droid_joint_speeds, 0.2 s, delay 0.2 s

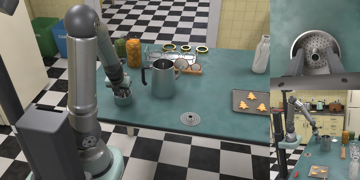R joints 48 7 49 142 -22 16 21, 413 -5 48, 33 -1 -94, -2 -100 0, 40. Torso joints 471. Camera -534 -394 820, 76 26 -59, 27 -96 -7

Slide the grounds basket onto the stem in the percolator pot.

[0.00, 0.00, 0.00, 0.00, 0.00, 0.00, 0.00, 1.00, 0.000]
